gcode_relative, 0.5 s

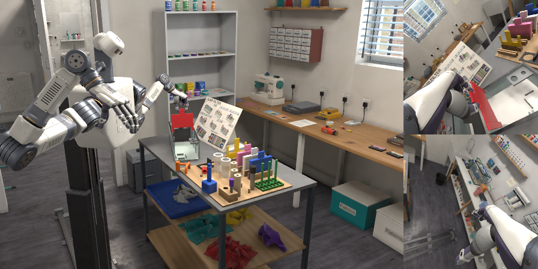R 320 -420 526, 0 0 -100, 100 0 0, 96, tips 15 -12 123, 21 106 124, 4 106 125, -13 107 122, -28 104 102. L 152 727 268, 4 1 -100, -91 -40 -4, 16, tips 16 -25 124, 16 -67 126, 7 -45 62, -10 -43 56, -22 -42 51. Base. Camera 852 -1395 869, -25 91 -33, 97 26 -1

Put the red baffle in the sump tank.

T2 G91 G1 X1.8 Y1.1 Z-6.7 A0.0 B0.5 C0.0 S0.9
